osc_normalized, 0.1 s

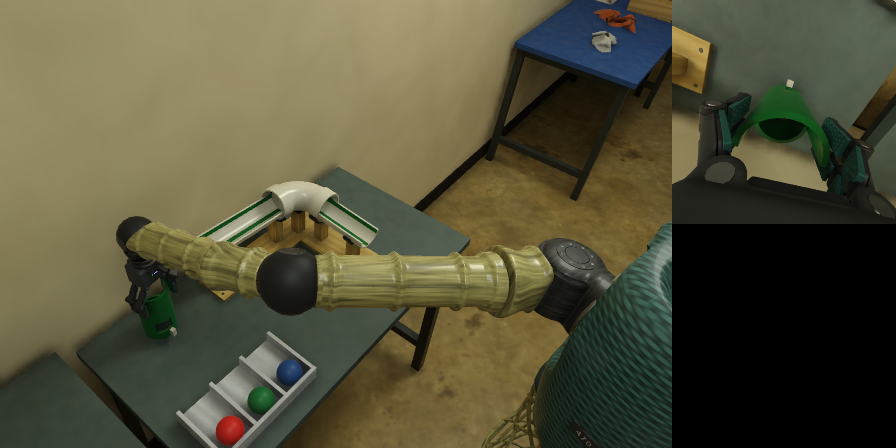R 734 -838 150, 0 -1 -100, 89 45 0, 88. Base. Camera 817 120 1262, -39 -61 -69, -86 51 5

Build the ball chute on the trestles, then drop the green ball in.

[0.000, 0.003, 0.078, 0.000, 0.000, 0.000, -0.40, 0.000, 0.000, 0.000]
